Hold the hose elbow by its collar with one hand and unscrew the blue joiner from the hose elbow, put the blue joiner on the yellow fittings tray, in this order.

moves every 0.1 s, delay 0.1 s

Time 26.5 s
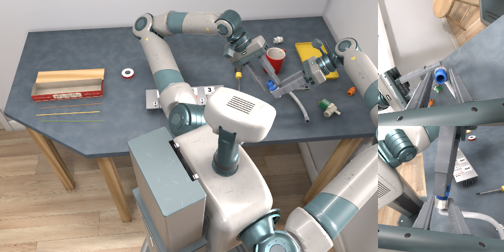C553 R578724453423563492518534592032e638685374 L576718455562569462436572527042e463704514

L500499498540545474500
L500499498541546474500
L500499498541546474500
L500499499541546474500
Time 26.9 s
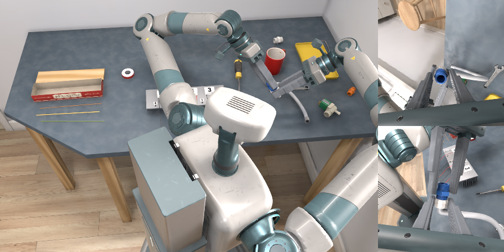C553 R577724453423563492518534592032e638685374 L576718455562569462488556582042e464704514

L500500499540546474500e498499499
L499500499540546474500
L499499498540545474500
L499499498540545474500
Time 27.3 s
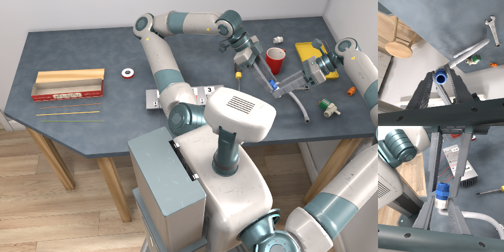C553 R577724453423563491518534592032e638685374 L576719455562569462548505588042e464704514

L500499498540545474500
L500499499541546474500
L500499499541546474500
L500499498541546474500
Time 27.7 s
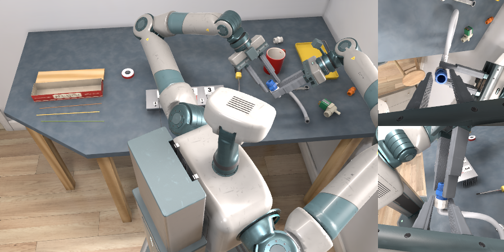C553 R577724453423563492518534592032e638685374 L576719455562569462578451540042e464705514

L500499498540546474500
L500500498540546474500
L500500499540545474500
L500499499541545474500
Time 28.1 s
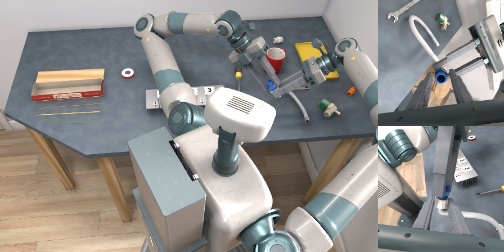C553 R577724453423563492518534592032e638685374 L576719455562569462560427467042e464705514

L500499498541545474500
L500499498541546474500e499498500
L500500498538543476500
L499499499527530483500
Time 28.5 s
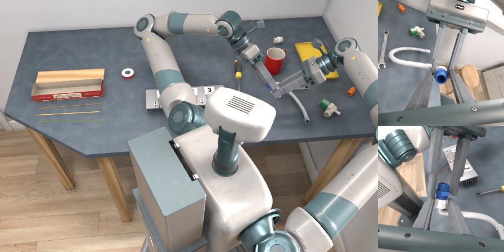C553 R577724453423563492518534592032e638685374 L576719455562569462505448415042e464705515

L499499499514515491500
hold
hold
hold
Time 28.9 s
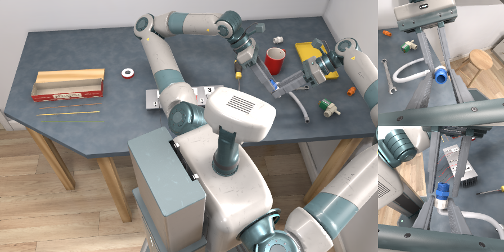C553 R577724453423563492518534592032e638685374 L576719455562569462475472407042e464705514

L500499498500500500476
hold
hold
hold
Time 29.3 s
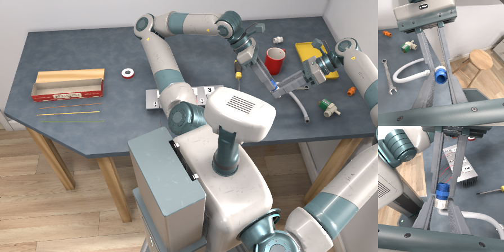C553 R578724453423563492518534592032e638685374 L576719455562569462475472407028e464705514

L499499499498498502500
L499499499486485509500
L499499499473470517500
L500499498464459523500
L500499498461456525500
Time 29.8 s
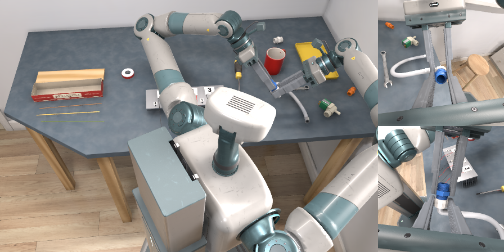C553 R577724453423563491518535592032e638685374 L576719455562569462493457410028e464705514

L500499498460455526500
L499499499459454526500
L499499499459454526500
L499499499460454526500
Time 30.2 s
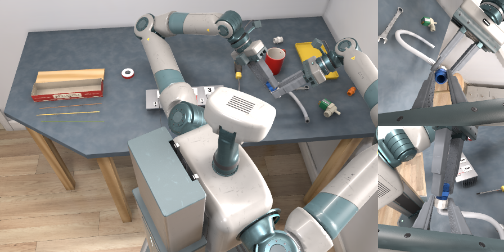C553 R578724453423563491518534592032e638685374 L576719455562569462550428452028e464705514

L500499499460455526500e498498499
L500499499460454526500
L500499499460454526500
L499499499460454526500
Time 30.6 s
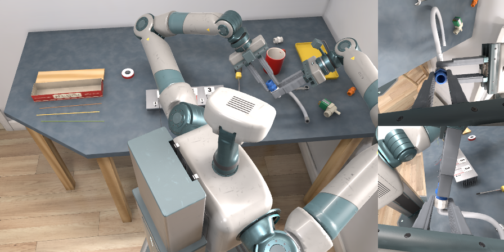C553 R577724453423563491518534592032e638685374 L576719455562569462579443524028e464704514

L499499499460454525500
L499499499460454526500
L500499499460454526500
L500499499460454526500
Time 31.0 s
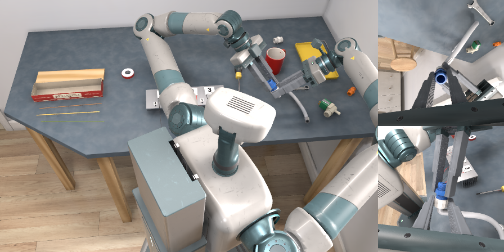C553 R577724453423564491518534592032e638685374 L576719455562569462558493581028e464705514

L500500499460454526500
L499499499460454526500
L499499499461454526500e497496499
L499499499461454526500
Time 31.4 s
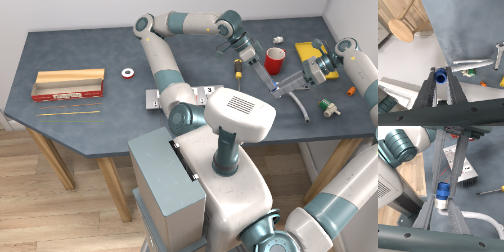C553 R577724453423564491518534592032e638685374 L576719455562568462502547588028e464705514

L499499499461454526500
L499499499460454526500
L498498499460454527500
L498498499460454527500
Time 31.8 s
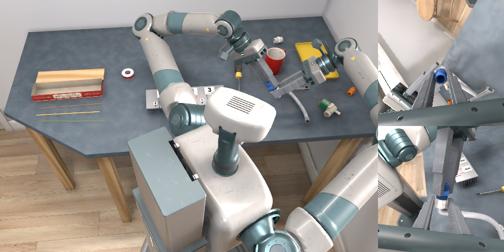C553 R577724453423563491518534592032e638685374 L576719455562568462445573541028e463704514

L498498499460455526500
L498498499462457525500
L498498500473470518500
hold
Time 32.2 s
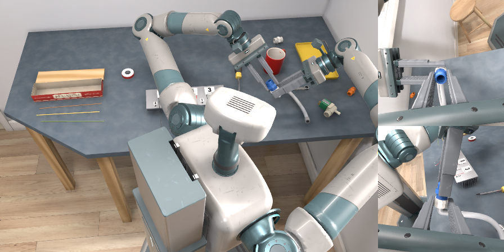C553 R577724453423563491518534592032e638685374 L576718455562568462422555470028e463704514

L499498499496495503500
hold
hold
hold
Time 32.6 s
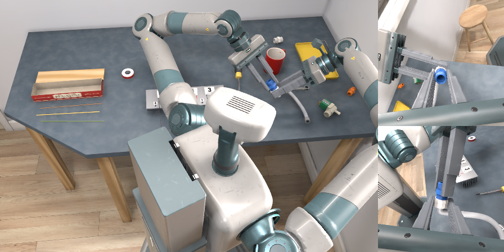C553 R577724453423563492518534592032e638685374 L576718455562569462423543452028e463704514

L498498499501501500514
hold
L499498499
hold
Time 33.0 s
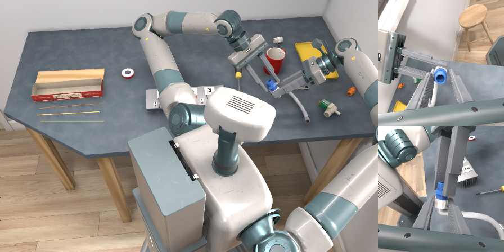C553 R577724453423563492518534592032e638685374 L575718455562569462423543453042e463704514

L500499499502502498500
L500499499514515491500
L500499498527530483500
L500499498536541477500
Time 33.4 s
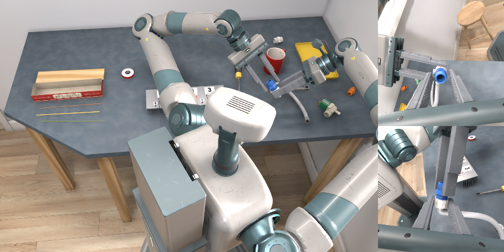C553 R577724453423563492518534592032e638685374 L575718456562569462422552465042e463704514

L500499498539545475500
L499499499540545474500
L499499499541545473500
L500500498541545473500e497500499
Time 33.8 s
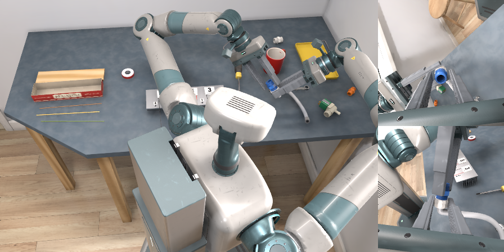C553 R578724453423563492518534592032e638685374 L576718455562569462441573535042e464704514

L500500498541546474500
L500499498541546474500
L500499499540546474500
L500499499540545474500
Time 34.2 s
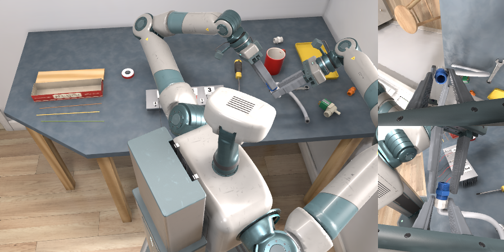C553 R577724453423563492518534592032e638685374 L576718455562569462496550586042e463704514

L500499499540545474500
L499499498541545474500
L500499498541546474500
L500500498541546474500
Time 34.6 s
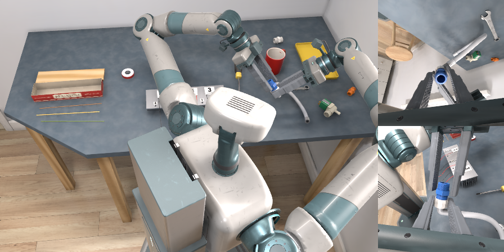C553 R577724453423563492518534592032e638685374 L576718455562569463554498584042e463705514

L500500499541546474500
L500500499540545474500
L500499499540545474500
L500499498540545474500e500499499
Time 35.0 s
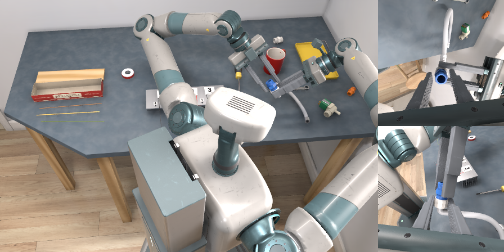C553 R577724453423563492518534592032e638685374 L576719455562569462578446531042e464705514

L500499498541546474500
L499499498541546474500
L499499499541546474500
L500499499541545474500
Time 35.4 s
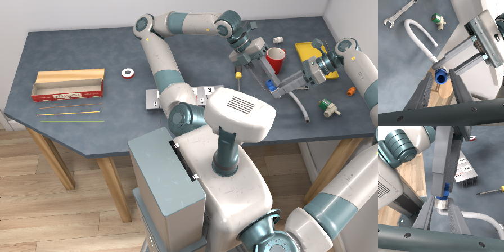C553 R577724453423563492518534592032e638685374 L576719455562568462554427458042e464705514

L500499499541545474500
L500499498541545474500
L500499498538543476500
L500499498527530483500
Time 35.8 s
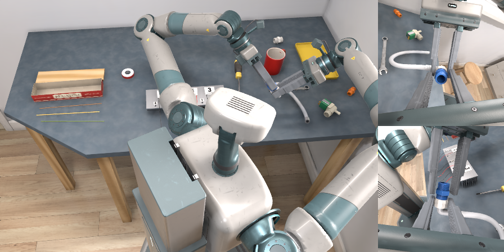C553 R577724453423563492518534592032e638685374 L576719455562568462498454411042e464705514

hold
hold
L499500499501501500500
hold
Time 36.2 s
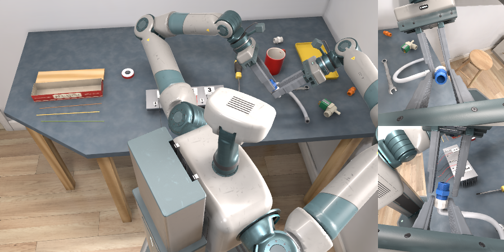C553 R577724453423563492518534592032e638685374 L576719455562569462476471407042e464705515

L499499499500500500476
hold
hold
hold
L500499499493492505500
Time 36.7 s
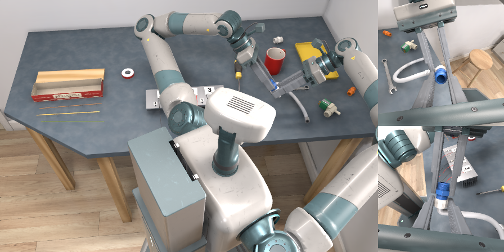C553 R577724453423563491518534592032e638685374 L576719455562569462475471407028e464705515

L500499499480477513500e498497499
L500499499468464520500
L499499498462457524500
L499499499460455525500
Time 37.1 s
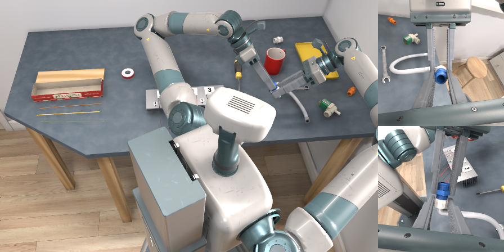C553 R578724453423563492518534592032e638685374 L576719455562569462500452412028e464705514

L499499499460454526500
L500499499460454526500
L500499499460454526500
L500499499460454526500
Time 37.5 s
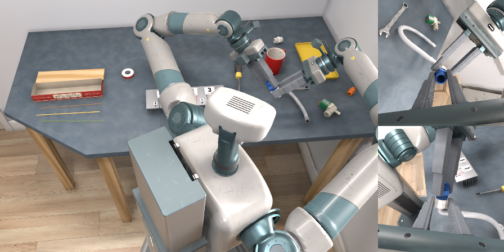C553 R577724453423564491518534592032e638685374 L576719455562569462556427460028e464705514

R499498498 L499499499460454526500
L499499499460454526500
L499499499460454526500
L500499499460454526500e498498499
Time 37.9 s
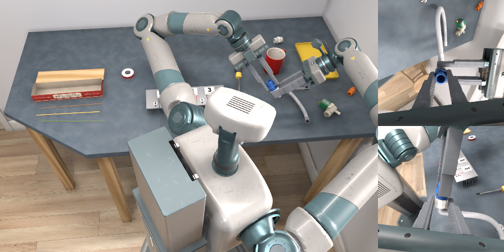C553 R577724453423564492518534592032e638685374 L576719455562569462579447533028e464705514

L500499499460454526500
L500499499460454526500
L499500499460454526500
L499500499460454526500
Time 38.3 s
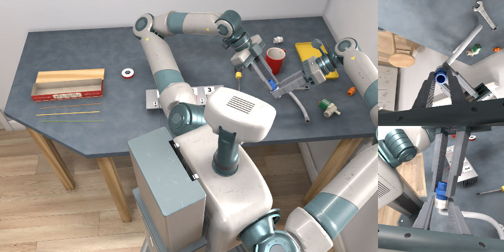C553 R577724453423563491518534592032e638685374 L576718455562568462553500585028e463704514

L499500499461454527500
L499499499460454527500
L499499499460454527500
L499499499460455526500
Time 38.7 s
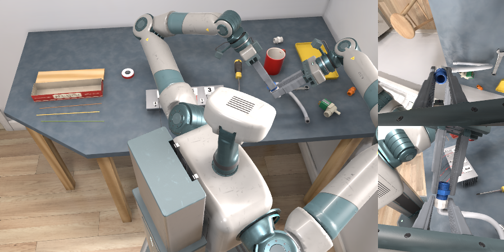C553 R577724453423563491518534592032e638685374 L576718455562568462494553585028e463705514

L499499499460455526500
L498499499460455526500e497497498
L498498499460454527500
L498498499460454527500
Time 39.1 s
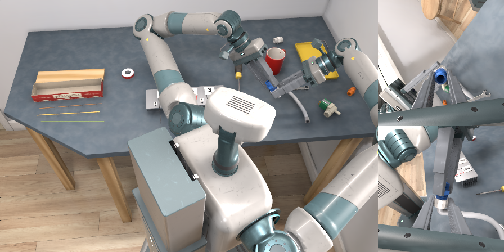C553 R577724453423563491518534592032e638685374 L576718455563568462440573533028e463705514

L498497499459454527500
L498498500467463522500
L498498500480477513500
hold
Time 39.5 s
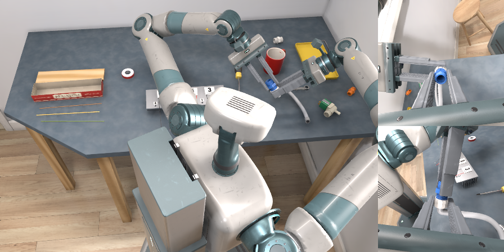C553 R577724453423563492518534592032e638685374 L576718455562569462422550463028e463704514

hold
hold
hold
L499498499500501500514
hold
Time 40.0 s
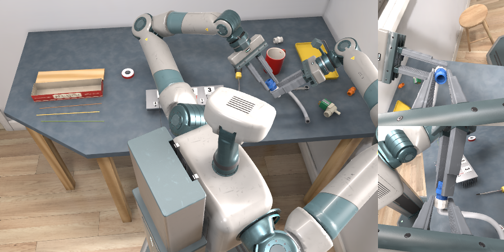C553 R577724453423563492518534592032e638685374 L575718456562569462424544453028e463704514

hold
L499498499501500500500
L500498499508508495500
L500499498521523487500
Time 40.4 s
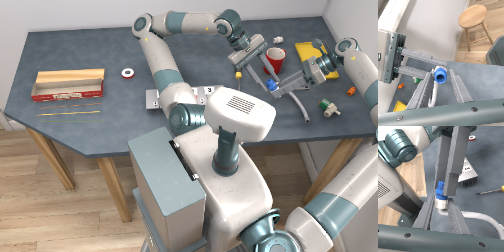C553 R577724453423563492518534592032e638685374 L575718456562569462423543453042e462704514

L500499498532536479500
L500499498538543475500
L499499499540545474500
L499499499541546474500
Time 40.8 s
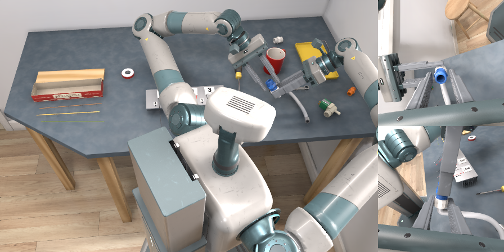C553 R577724453423563492518534592032e638685374 L575718456562569462425567498042e463704514

L500499499541545474500
L500499498541545474500
L500500498540545474500
L500499498540546474500
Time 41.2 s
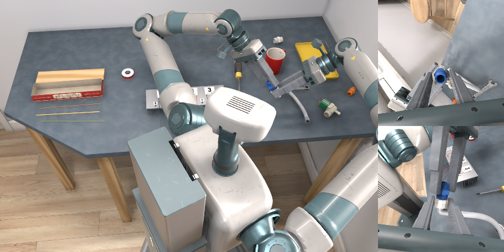C553 R577724453423563492518534592032e638685374 L575718456562569463466567566042e463704514

L500499499540546474500
L500499499541546474500e499500500
L499499499541546474500
L499499498541545474500
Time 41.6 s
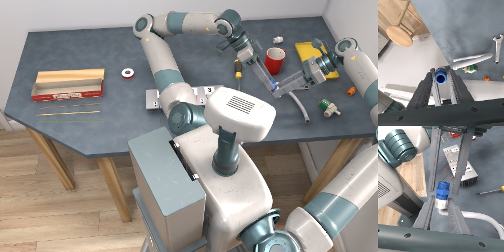C553 R577724453423563492518534592032e638685374 L576718456562569462527526593042e464705514

L500499498540545474500
L500500498540546474500
L500499499540546474500
L500499499541546474500
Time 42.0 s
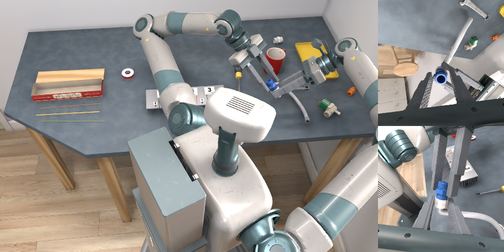C553 R577724453423563492518534592032e638685374 L576718455562569462572469563042e464705514

L500499499541545474500e499497499
L499499498541545474500
L499499498540545474500
L499500498540546474500
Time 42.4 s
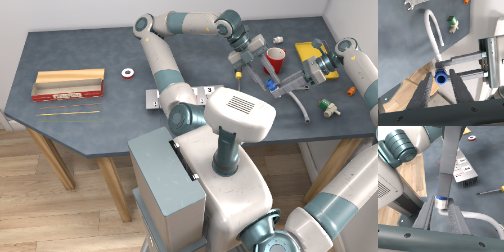C553 R577724453423563491518534592032e638685374 L576718456562569463572431494042e463704514

L500500499541546474500
L500499499541546474500
L500499499541545474500
L500499498541545474500
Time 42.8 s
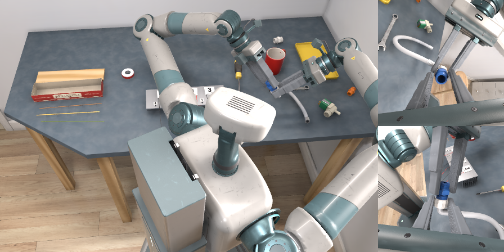C553 R577724453423563492518534592032e638685374 L576718455562568462528435429042e463705514

L500499498533537479500
L499499498520523487500
hold
L499499499
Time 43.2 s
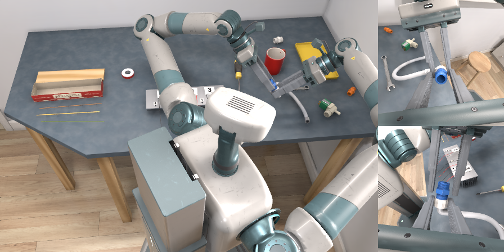C553 R577724453423563492518534592032e638685374 L576718455562569462477470408042e464705514

hold
L500499499
L500499499500499500476
hold
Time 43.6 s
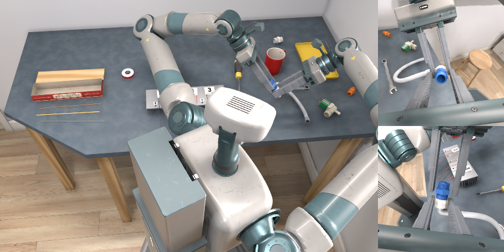C553 R577724453423563492518534592032e638685374 L576718455562568462475471408040e464706514

hold
hold
L500499499493492505500
L500499499480477513500
L500499499468464521500
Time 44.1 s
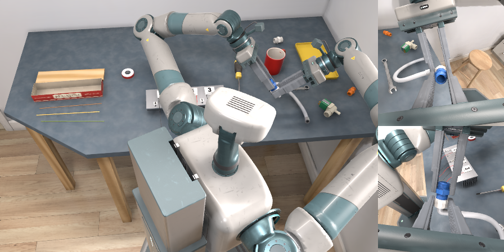C553 R577724453423563492518534592032e638685374 L576718455562568462477469408028e464705514

L499499499462457525500
L499499499461455526500
L499499499460454526500e498497498
L500499499460454526500
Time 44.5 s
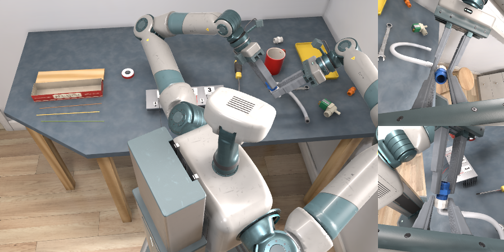C553 R577724453423563492518534592032e638685374 L576718455562569462530434431028e464705514

L500499499459454526500
L500499499459453527500
L500499499460454526500
L499499499460454526500
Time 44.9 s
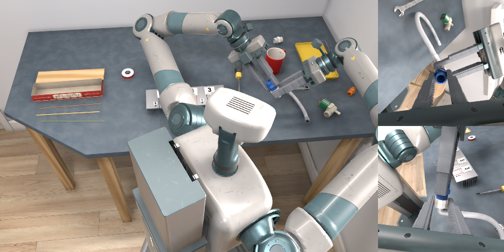C553 R577724453423563492518534592032e638685374 L576718455562569462573432496028e463705514

L499499499460454526500
L499499499460454526500
L500499499460454526500
L500500499460454526500
